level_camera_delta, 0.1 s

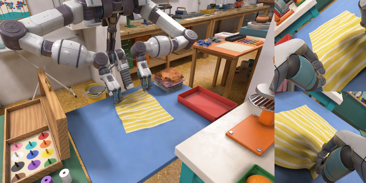R -152 566 848, 2 100 -1, 50 -2 -86, 0, tips 24 54 149, 32 71 154, 7 66 152. L 23 547 959, 1 100 -1, -43 1 90, 4, tips 21 -46 153, 30 -70 155, 6 -71 155. Base. Camera 585, -2 51 86, 100 5 0

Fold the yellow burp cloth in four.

R500500500t501522489i497480491m500495497 L498498503500500500506t500503500i500498500m500498500
